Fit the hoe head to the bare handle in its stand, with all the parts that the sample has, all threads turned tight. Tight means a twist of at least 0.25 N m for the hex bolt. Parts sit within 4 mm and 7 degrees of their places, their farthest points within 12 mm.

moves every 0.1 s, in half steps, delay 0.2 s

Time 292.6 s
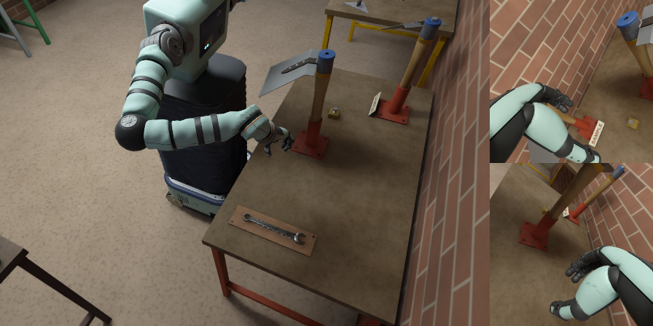C551 R517689412500600501587500550040t512513604i518565605m503565605e425644390 L576632543500600500436500577069t513504605i517417605m503427604e536618624

Lm501521466
hold
hold
Lm500501497
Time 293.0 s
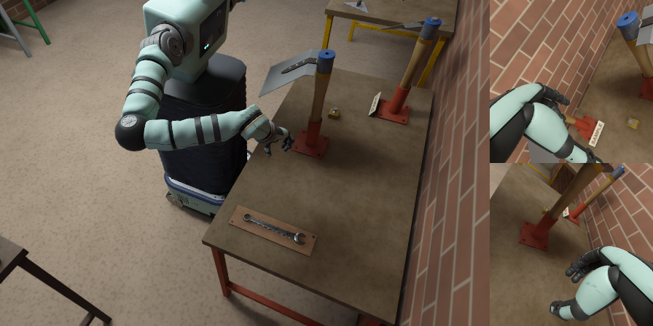C551 R517689412500600501587500550040t512513604i518565605m503565605e425644390 L576632543500600500436500577061t512510603i513412604m505462566e536618624

hold
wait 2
L498500500t500498501i500501501
L501516496500496500500t500491500i499510499
L502534490500490500500t500486496i500518490
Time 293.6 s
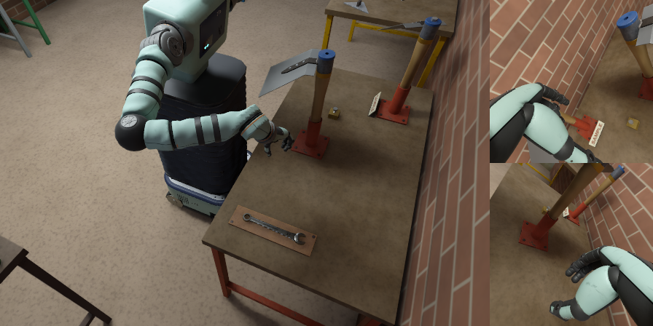C551 R517689412500600501587500550040t512513604i518565605m503565605e425644390 L576632543500600500436500577061t512510603i513411604m505463563e536618624

L505556485500484500500t500485489i500515488
L508578479500478500500t501488488i501510489
L509588475500476500500t501491490i501509495
L510594471500474500500t501489495i501510498
